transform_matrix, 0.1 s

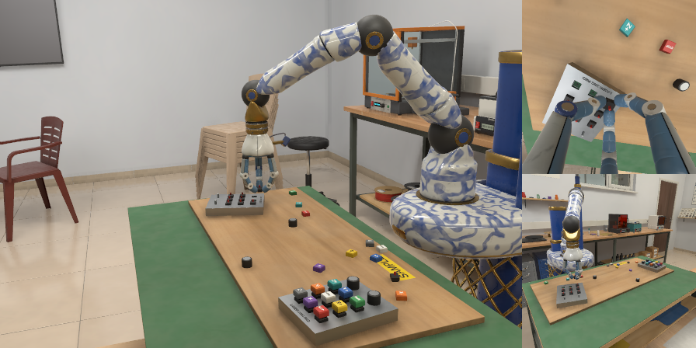R 537 -168 83, 0 0 -100, 28 96 0, 14, tips 0 -13 146, 15 9 146, -13 8 147. Base. Camera 892 1092 462, -27 -93 -25, -96 28 -4
matrix: -0.959 0.284 -0.001 0.537 0.284 0.959 0.002 -0.168 0.002 0.002 -1.000 0.083; gripper: 0.014; thumb: 0.000 -0.013 0.146; index: 0.015 0.009 0.146; middle: -0.013 0.008 0.147
base: 0.000 0.000 0.000

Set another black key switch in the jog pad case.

matrix: -0.951 0.308 0.005 0.546 0.308 0.951 -0.006 -0.193 -0.007 -0.004 -1.000 0.072; gripper: 0.000; thumb: 0.000 -0.009 0.144; index: 0.007 0.005 0.143; middle: -0.005 0.004 0.143
